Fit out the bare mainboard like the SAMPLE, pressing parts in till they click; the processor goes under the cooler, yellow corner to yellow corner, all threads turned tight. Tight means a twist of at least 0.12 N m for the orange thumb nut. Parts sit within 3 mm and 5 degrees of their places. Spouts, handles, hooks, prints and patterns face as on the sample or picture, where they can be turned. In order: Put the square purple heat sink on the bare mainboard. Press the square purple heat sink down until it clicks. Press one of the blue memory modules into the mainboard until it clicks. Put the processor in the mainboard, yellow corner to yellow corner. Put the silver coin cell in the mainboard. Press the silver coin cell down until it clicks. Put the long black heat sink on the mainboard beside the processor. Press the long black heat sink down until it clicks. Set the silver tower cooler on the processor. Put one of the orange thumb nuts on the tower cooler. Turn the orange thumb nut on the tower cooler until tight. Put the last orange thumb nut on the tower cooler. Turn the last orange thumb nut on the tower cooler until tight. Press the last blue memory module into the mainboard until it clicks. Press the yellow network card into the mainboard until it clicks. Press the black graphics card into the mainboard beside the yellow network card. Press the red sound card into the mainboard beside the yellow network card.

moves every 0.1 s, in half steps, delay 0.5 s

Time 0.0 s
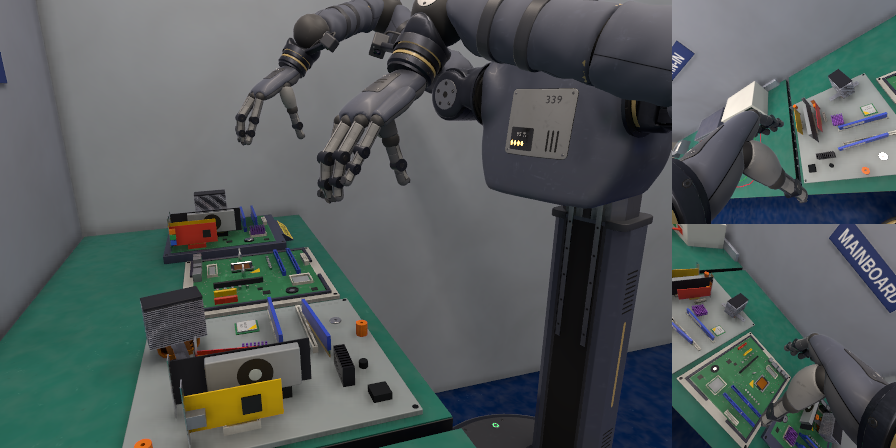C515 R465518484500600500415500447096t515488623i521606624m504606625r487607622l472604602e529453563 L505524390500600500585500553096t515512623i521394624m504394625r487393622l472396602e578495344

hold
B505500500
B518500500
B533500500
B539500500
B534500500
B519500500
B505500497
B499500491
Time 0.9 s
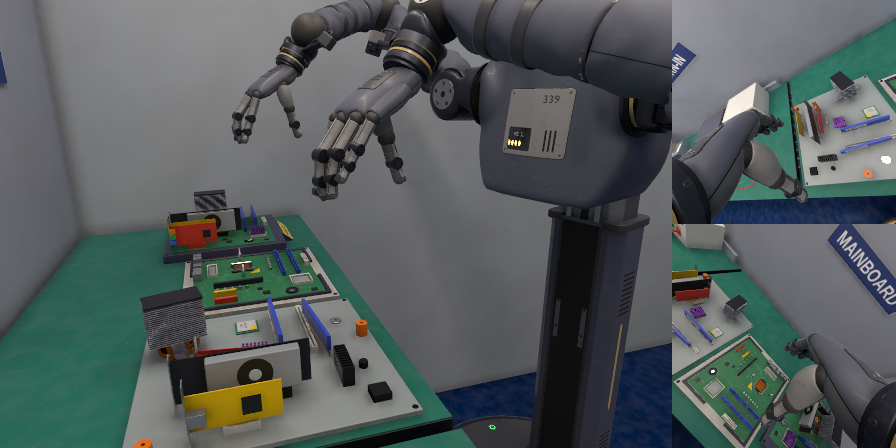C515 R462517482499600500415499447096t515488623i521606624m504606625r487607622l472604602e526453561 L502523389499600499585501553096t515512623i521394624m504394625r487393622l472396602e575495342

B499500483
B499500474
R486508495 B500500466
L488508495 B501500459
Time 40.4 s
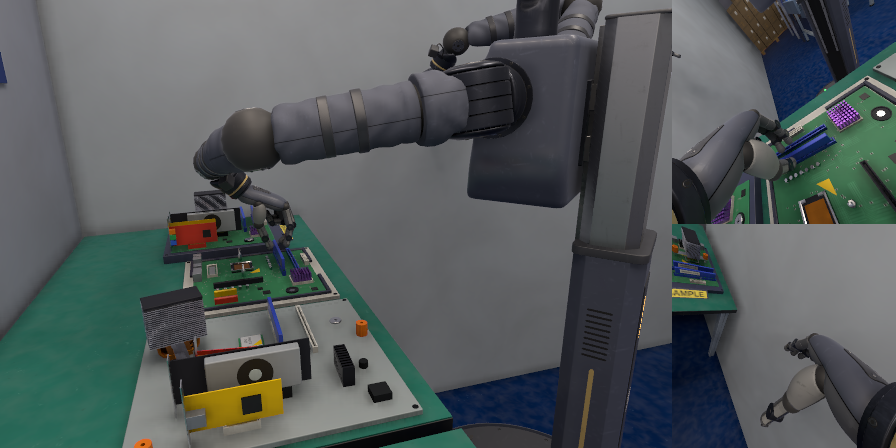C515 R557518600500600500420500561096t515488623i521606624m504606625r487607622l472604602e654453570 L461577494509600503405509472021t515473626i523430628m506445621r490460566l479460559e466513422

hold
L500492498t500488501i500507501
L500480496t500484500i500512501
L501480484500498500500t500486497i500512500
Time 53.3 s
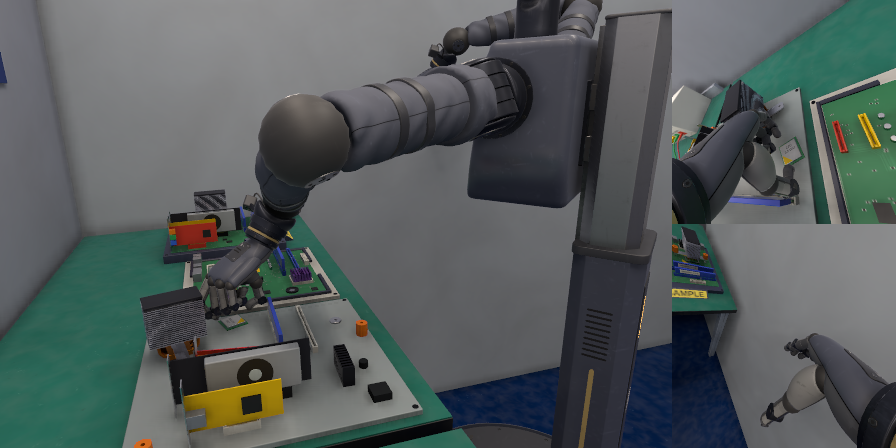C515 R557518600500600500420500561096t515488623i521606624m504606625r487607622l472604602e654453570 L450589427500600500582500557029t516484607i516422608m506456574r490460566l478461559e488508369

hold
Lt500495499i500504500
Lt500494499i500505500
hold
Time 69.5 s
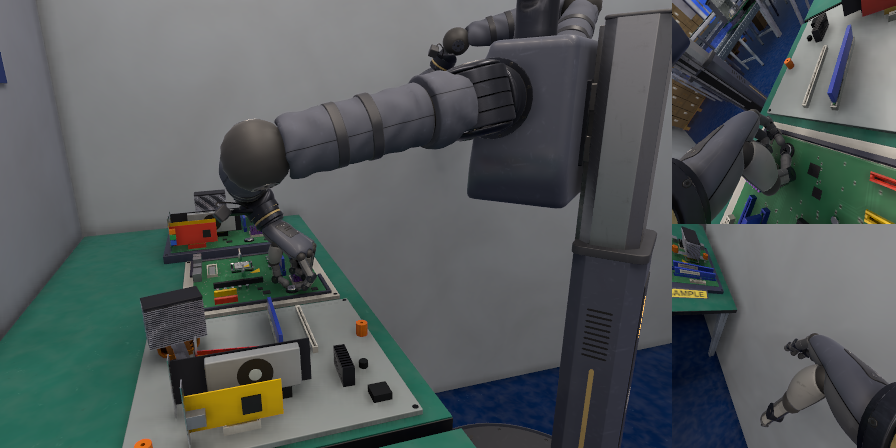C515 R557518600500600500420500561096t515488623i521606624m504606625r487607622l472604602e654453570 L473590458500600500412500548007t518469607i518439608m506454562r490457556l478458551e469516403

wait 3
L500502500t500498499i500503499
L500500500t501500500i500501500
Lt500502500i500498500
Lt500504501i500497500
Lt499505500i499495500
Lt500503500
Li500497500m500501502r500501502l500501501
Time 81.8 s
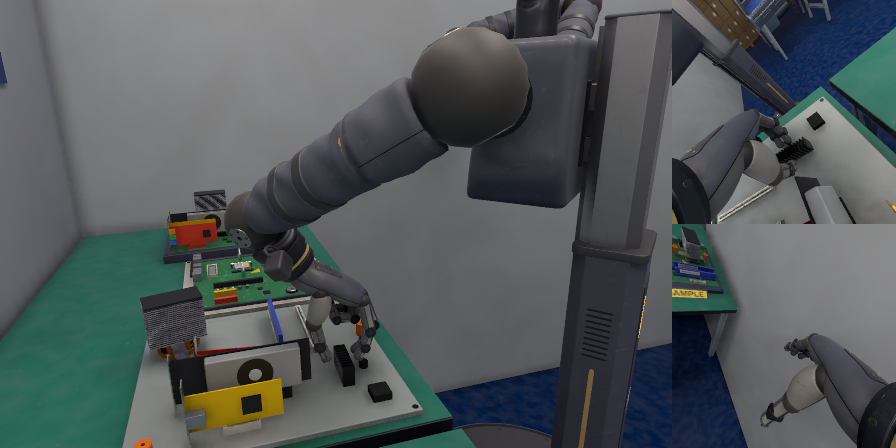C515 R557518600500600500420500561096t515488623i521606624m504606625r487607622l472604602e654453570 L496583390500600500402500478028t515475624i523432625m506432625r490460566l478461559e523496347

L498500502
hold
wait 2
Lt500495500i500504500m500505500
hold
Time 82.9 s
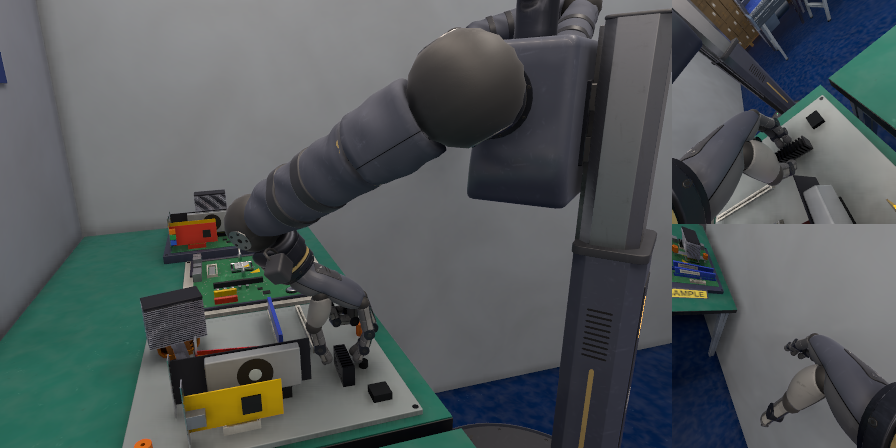C515 R557518600500600500420500561096t515488623i521606624m504606625r487607622l472604602e654453570 L496584390500600500402500478023t515472624i523434625m506434625r490460566l478461559e523496348

Lt500497499i500501500m500502499
Lt500492497i500502499m500504498r500500498l501500499
Lt501486496i499503498m500506498r500500497l501500497
Li499505498m500507497r500500497
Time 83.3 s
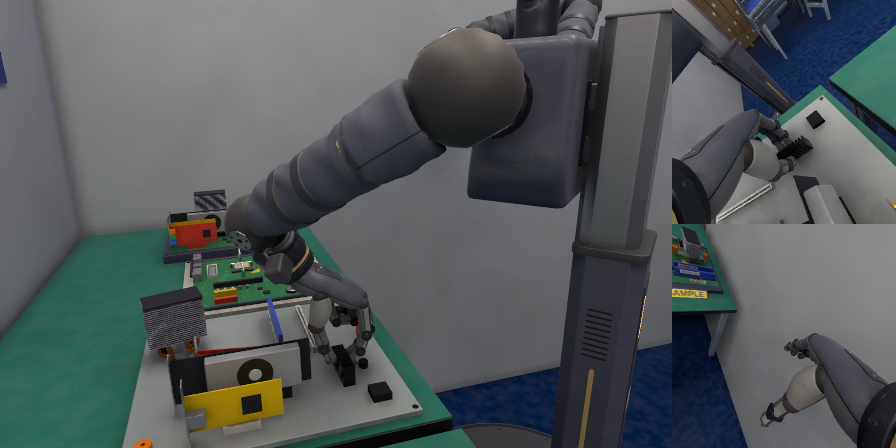C515 R557518600500600500420500561096t515488623i521606624m504606625r487607622l472604602e654453570 L496584390500600500402500478015t516469624i523439625m506440626r490460566l478461559e523496348

Lr500500497l501500497
Lr500500497
Lr500500497l500500498
Lr500500497l500500498
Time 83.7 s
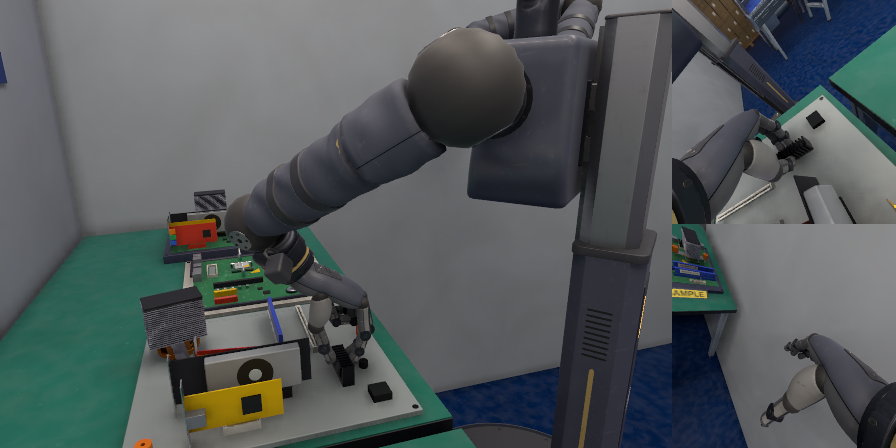C515 R557518600500600500420500561096t515488623i521606624m504606625r487607622l472604602e654453570 L496584390500600500402500478013t515468624i524439625m506440625r490460565l479461559e523496348

L500488500
L500466500r500499497l500499498
L491450514502494500500
L474442537502486500500
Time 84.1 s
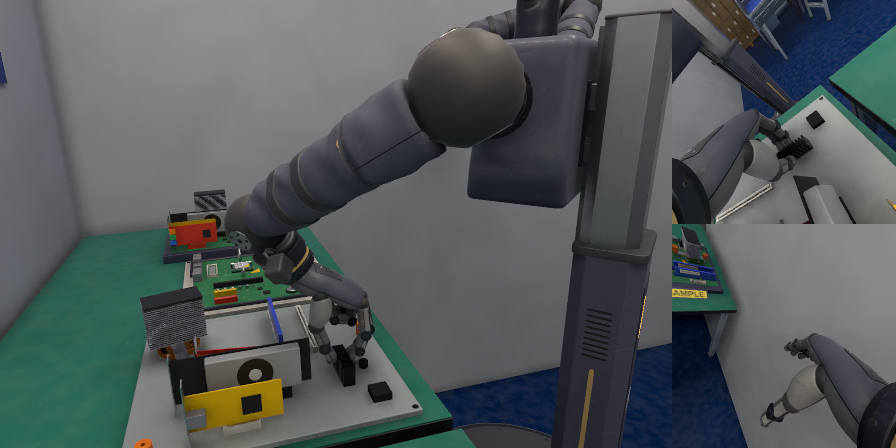C515 R557518600500600500420500561096t515488623i521606624m504606625r487607622l472604602e654453570 L496584390500600500402500478012t516467624i523439625m507440625r490460561l479461555e523496348

L457452556500468500500r499499499l500499499e476516507
L446472569498446500500e470518508
L446488571500434500500e476512507
L450496565500430500500r500499499l500499499
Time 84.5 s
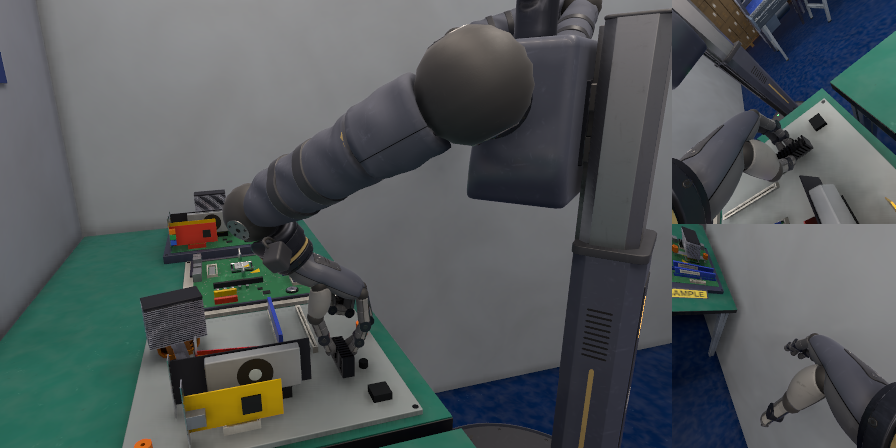C515 R557518600500600500420500561096t515488623i521606624m504606625r487607622l472604602e654453570 L495579390500600500403500477012t516467624i523439625m507440625r490459558l479460553e525496347

L453500564500428500500
L453500564502428500500
L453500564502428502500
L453500564500428502500
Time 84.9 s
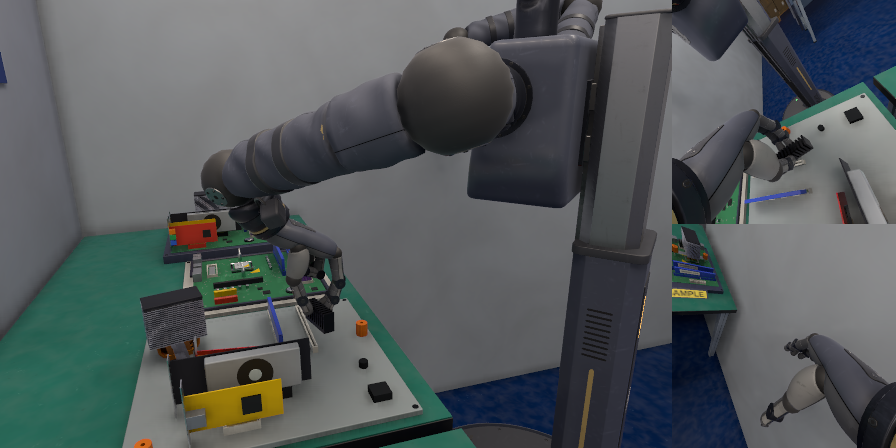C515 R557518601500600500420500561096t515488623i521606624m504606625r487607622l472604602e654452570 L486570404500600500414500449012t516467624i523439625m507440625r490459557l478459552e521498348

L455502562500428500500
L455502562500426502500
L455502560500430502500e480502507
L457500558502436502500
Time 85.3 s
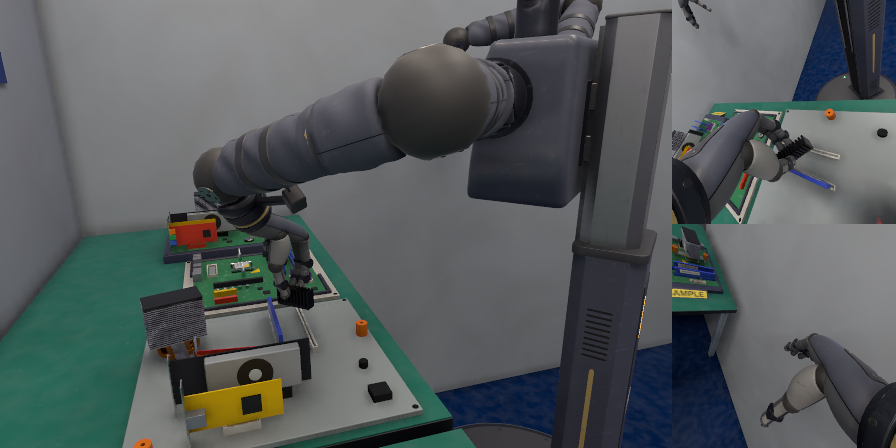C515 R557518600500600500420500561096t515488623i521606624m504606625r487607622l472604602e654452570 L475570418501600500453500412012t516467624i523439625m507440625r490458556l478458551e517499350

L459500554502438502500
L463502552500442502500
L463500552500444502500
L461500554500440502500
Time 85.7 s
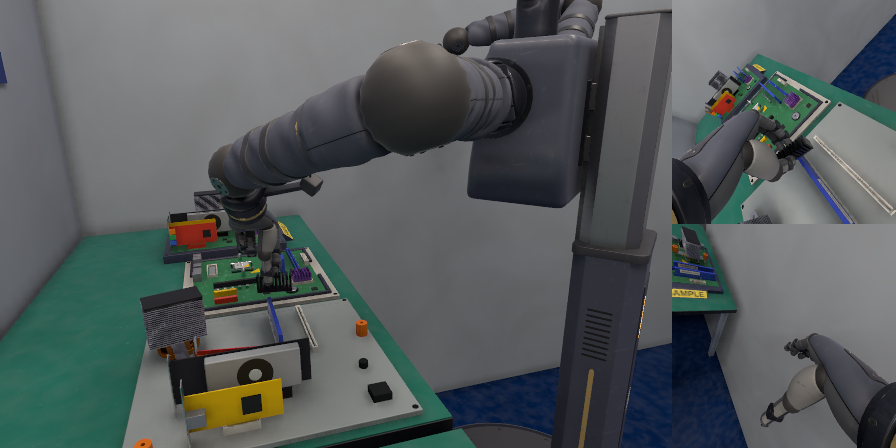C515 R557518600500600500420500561096t515488623i521606624m504606625r487607622l472604602e654452570 L465570432501600499507499400012t516467624i523439625m507440625r490458556l478458551e513498351

L459500556500436502500
L457500558500434502500
L453500562502430502500
L451500563502428502500
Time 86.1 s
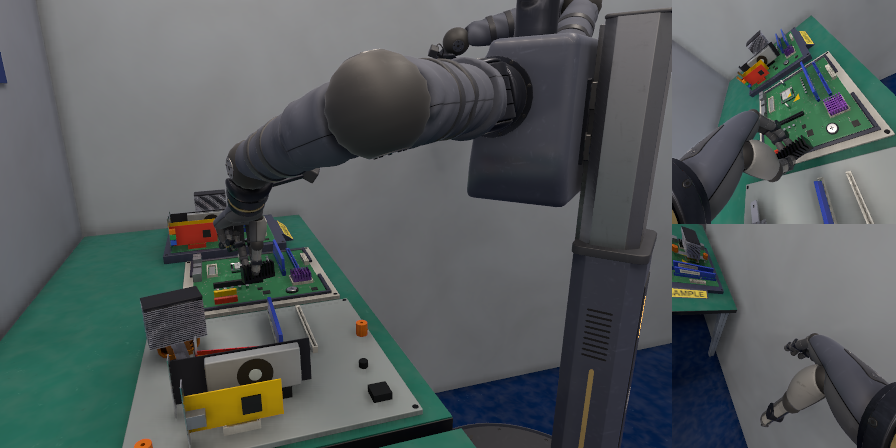C515 R557518600500600500420500561096t515488623i521606624m504606625r487607622l472604602e654452570 L456570444501600500550499413012t516467624i523439625m507440625r490458556l478458551e506499355

L453500564500426500500
L450502565498426500500
L446506571498428502500e433524631
L448512573498440502500
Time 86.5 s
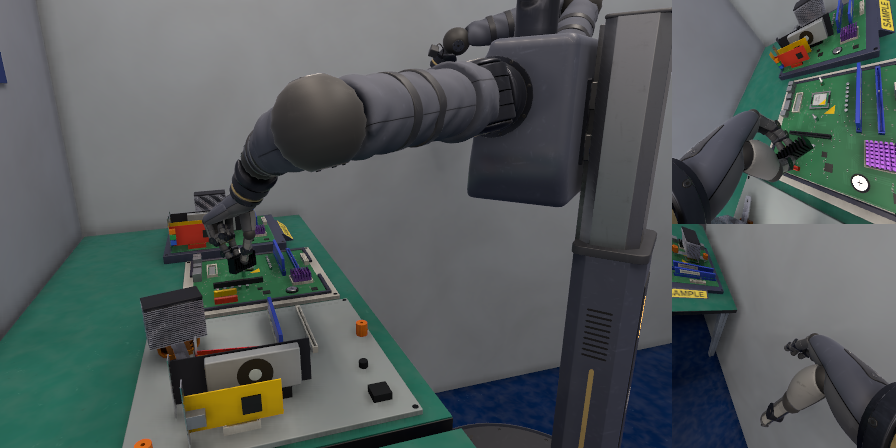C515 R557518600500600500420500561096t515488623i521606624m504606625r487607622l472604602e654452570 L447570456501600500585499447012t516467624i523439625m507440625r490458556l478458551e492503365

L452524568498460500500
L463534550500478500500
L483536523
L496530504
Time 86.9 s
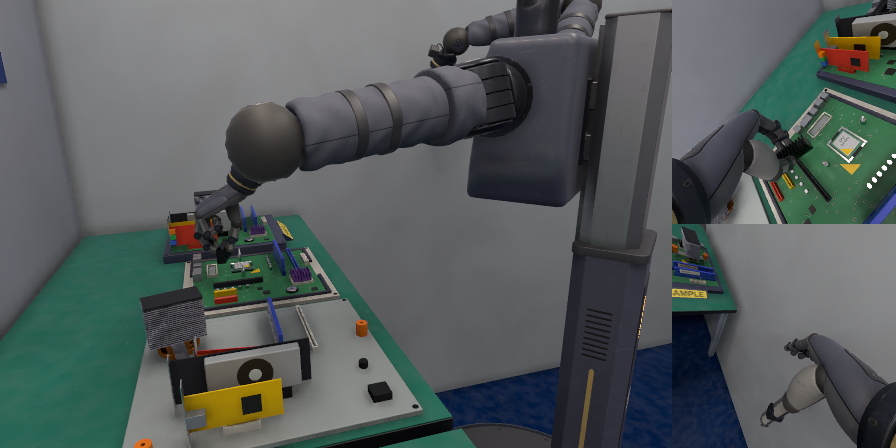C515 R557518600500600500420500561096t515488623i521606624m504606625r487607622l472604602e654452570 L436570471500600501600500500012t516467624i523439625m507440625r490458556l478458551e475510387

L500514498
L502504498
hold
hold
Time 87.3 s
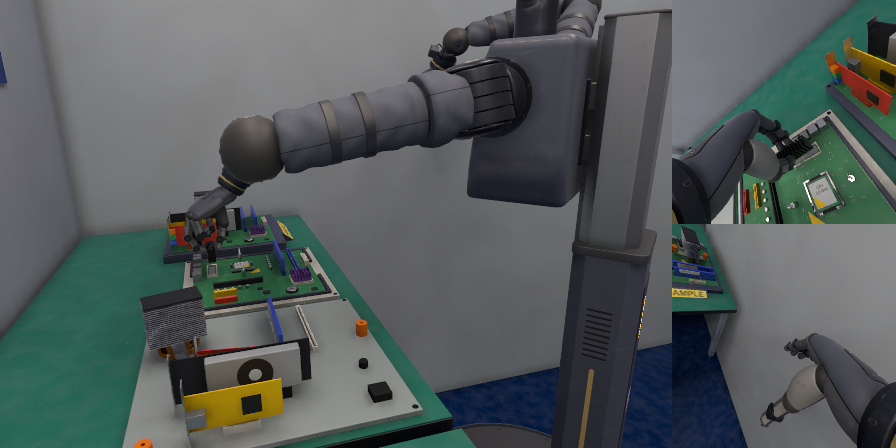C515 R557518601500600500420500561096t515488623i521606624m504606625r487607622l472604602e654452570 L426576484500600501596500527012t516467624i523439625m507440625r490458556l478458551e467515410

hold
hold
hold
hold
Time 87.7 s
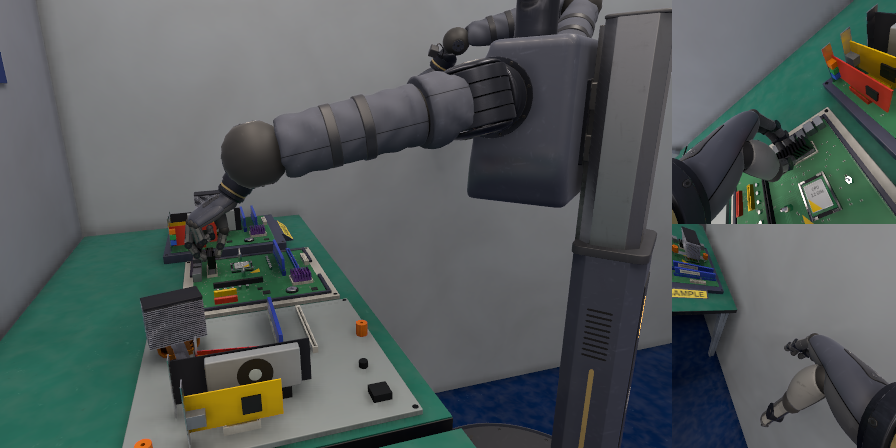C515 R557518600500600500420500561096t515488623i521606624m504606625r487607622l472604602e654452570 L426579484499600501596500526012t516467624i523439625m507440625r490458556l478458551e468517412

L500502500498504502500
L498504498496510502500t502488497r500499500
L500508498496508502500
L500508498
L500506500
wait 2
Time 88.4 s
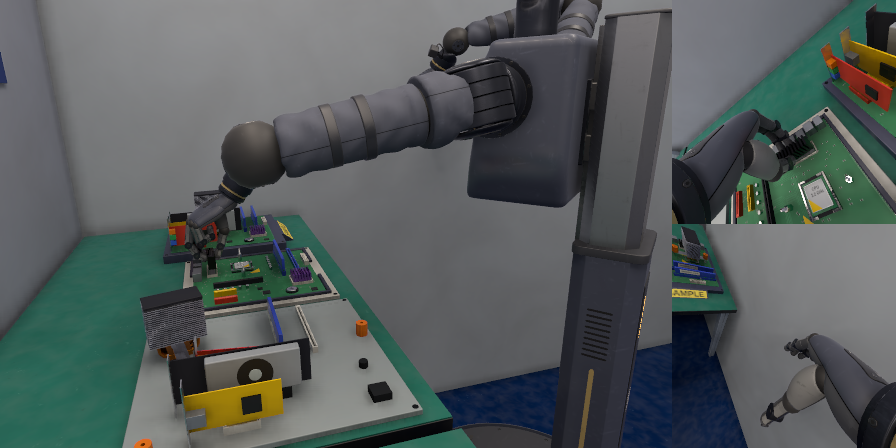C515 R557518601500600500420500561096t515488623i521606624m504606625r487607622l472604602e654452570 L426579484499600500597501525012t516467624i523439625m507440625r490458556l478458551e468517412

L500498500
hold
hold
hold
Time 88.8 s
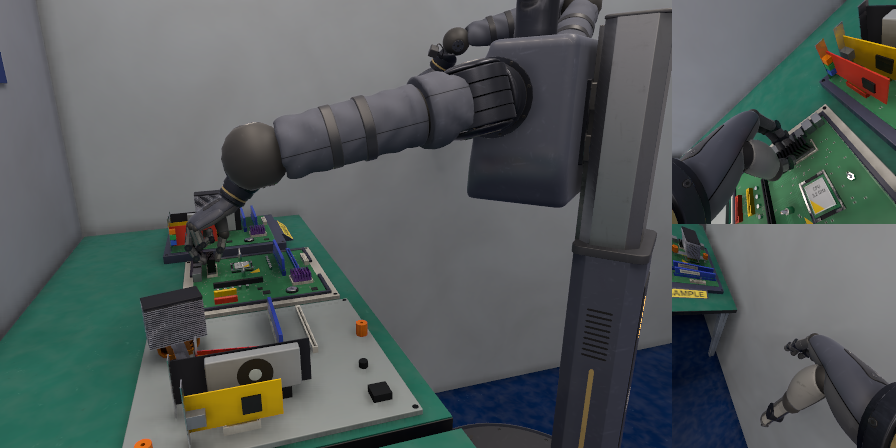C515 R557518600500600500420500561096t515488623i521606624m504606625r487607622l472604602e654452570 L426581483498600498598502522012t517467624i523439625m507441625r490457556l478458551e468518411

L500502500502506498500
L500504500502510496500
L500506500
L500508500t500488496m499506498
L500506500
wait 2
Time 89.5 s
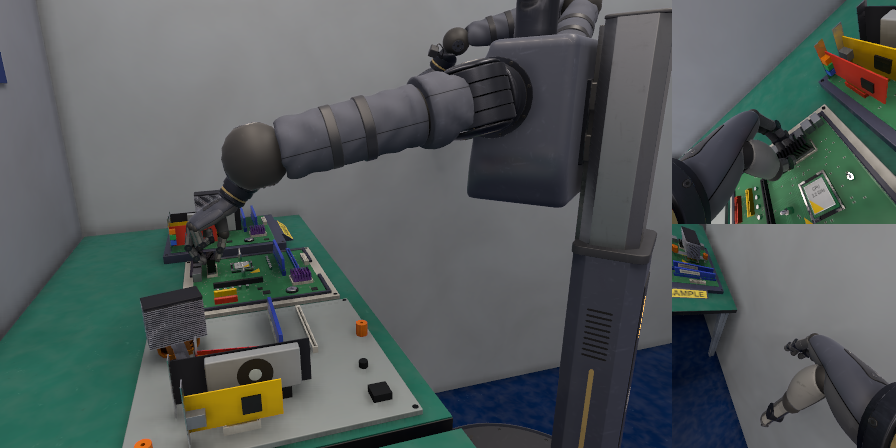C515 R557518601500600500420500561096t515488623i521606624m504606625r487607622l472604602e654452570 L426581484498600499598502520012t517467624i523439625m507441625r490457556l478458551e468518411

hold
hold
L502502498
hold
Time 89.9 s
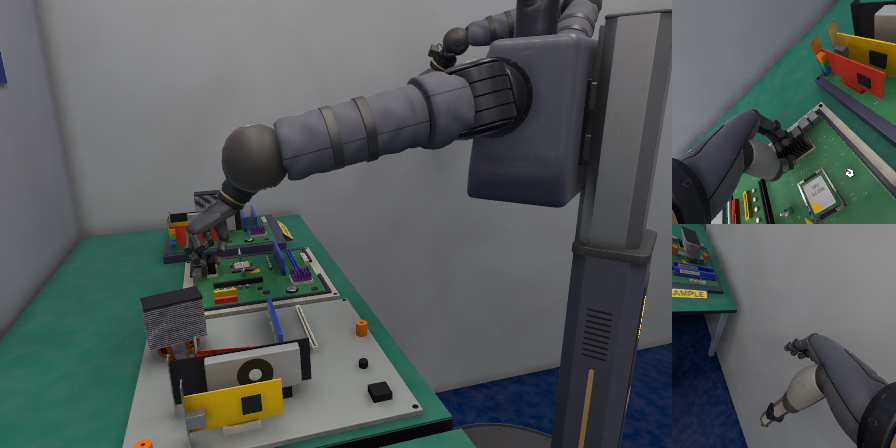C515 R557518601500600500420500561096t515488623i521606624m504606625r487607622l472604602e654452570 L426582484500600499598501517012t516467624i523439625m506441625r490457556l478458551e468518410

hold
L500502500
hold
Lt500485495i499507498m500507497
L500508500t501475489i498512495m499512494r500500501l501501501
L500516500t502468485i498516494m499516492e500500500
L500520498i498516494r499500500e500502500
L500524498r500500499l500499499e500504502
L500526498
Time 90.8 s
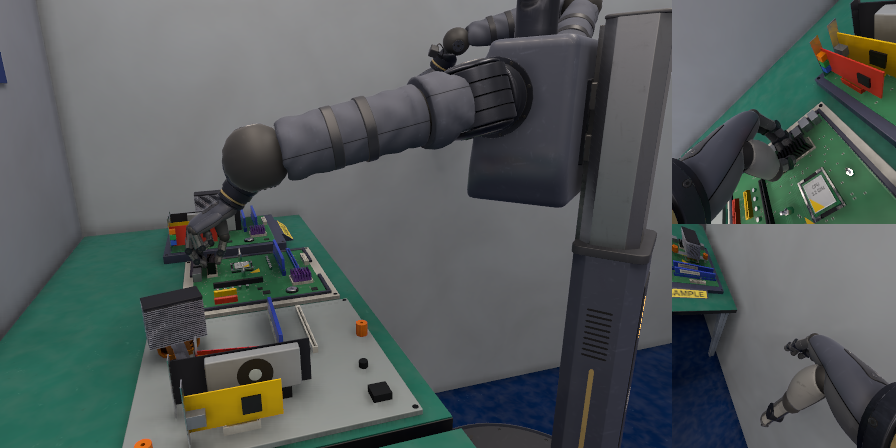C515 R557518600500600500420500561096t515488623i521606624m504606625r487607622l472604602e654452570 L426582483499600499598501517012t516467624i523439625m506441625r490457556l478458551e468518410

Lt504468485m500516492
hold
hold
L500528500
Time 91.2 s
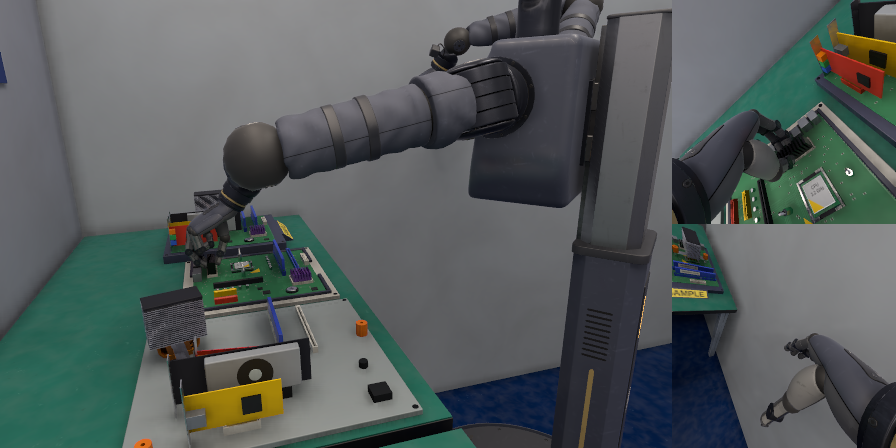C515 R558518600500600500420500561096t515488623i521606624m504606625r487607622l472604602e654452570 L426583484499600500598501518010t516466624i524440625m505441625r490457557l478459552e468518410

L500532500
L500536500
R494502502 L500538500
hold
hold
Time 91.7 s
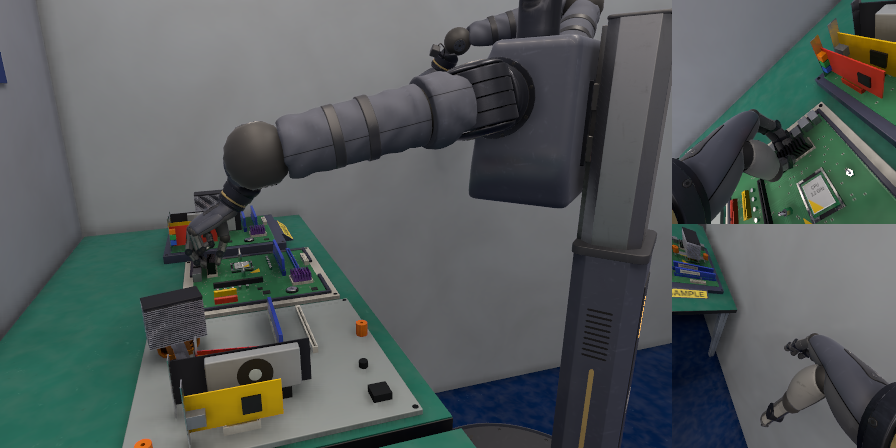C515 R558518600500600500420500561096t515488623i521606624m504606625r487607622l472604602e654453570 L426583483498600500598502518010t516466624i524440625m507441624r490457556l478458551e468518410

hold
hold
hold
R492500502 L500530498
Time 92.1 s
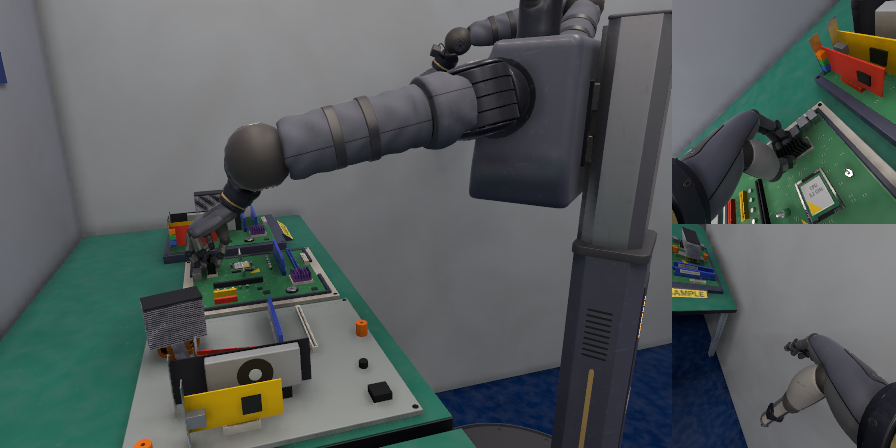C515 R558518600500600500420500561096t515488623i521606624m504606625r487607622l472604602e654453570 L426584484498600500598502518010t516466624i524441625m507442624r490457556l478458551e468518411

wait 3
L502516498t501483494i498508498m499508497
L502504498t499500500i500501500m500501500
L500504500t500502500i500499500m500499500
Lt500502500i500498500m500498500
Lt500502500i500496500m500497500
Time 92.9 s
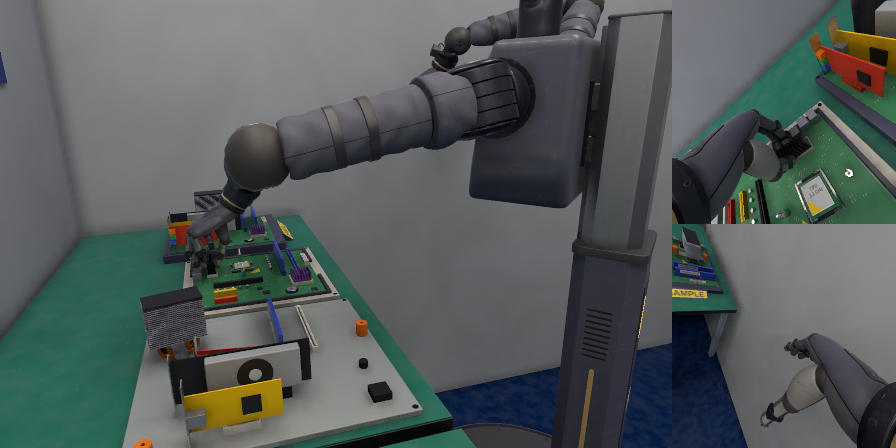C515 R558517600500600500420500561096t515488623i521606624m504606625r487607622l472604602e654453570 L426584484498600500598502518010t516466624i524441625m507442624r490457556l478458551e468518411

hold
Lt500502500i500499500m500498500
L500500500m500497500r500500503l500502503
L500496500t499501500i500499500r500501504
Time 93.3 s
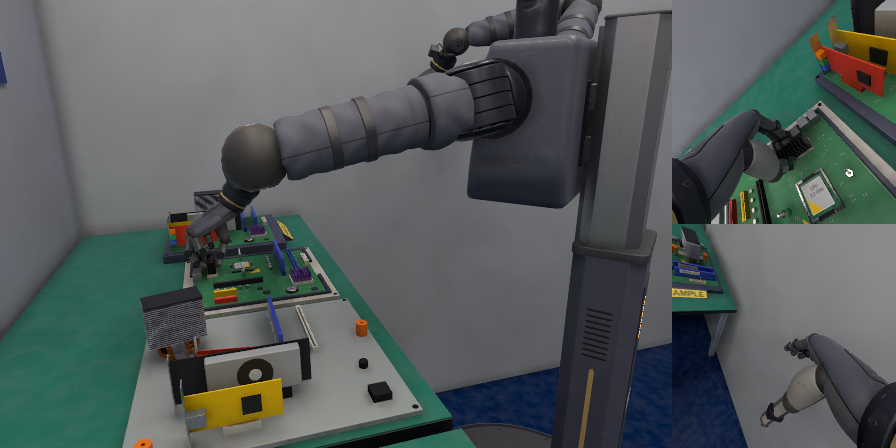C515 R557518601500600500420500561096t515488623i521606624m504606625r487607622l472604602e654453570 L426584484500600500598501517014t516469624i524439625m507441624r490457556l478458551e468518411

L500482500r500502507l501502506
L500468502l501500504
L498468508m499499500r500500503l500500502
L497476514m499499501r500500502l500500502
